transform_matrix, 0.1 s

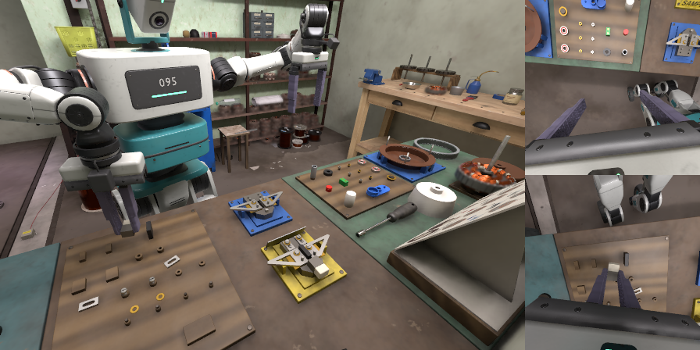R 345 -227 66, 0 0 -100, 47 88 0, 24. L 315 400 219, 0 0 -100, 0 -100 0, 128. Base. Camera 832 -282 444, -62 59 -52, 68 74 2
right matrix: -0.883 0.470 0.000 0.345 0.470 0.883 0.001 -0.227 0.001 0.001 -1.000 0.066; gripper: 0.024
left matrix: 1.000 0.000 0.000 0.315 0.000 -1.000 0.001 0.400 0.000 -0.001 -1.000 0.219; gripper: 0.128
base: 0.000 0.000 0.000

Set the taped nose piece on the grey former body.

right matrix: -0.992 0.122 0.000 0.359 0.122 0.992 0.001 -0.196 0.001 0.001 -1.000 0.079; gripper: 0.000
left matrix: 1.000 0.000 0.000 0.315 0.000 -1.000 0.000 0.401 0.000 0.000 -1.000 0.219
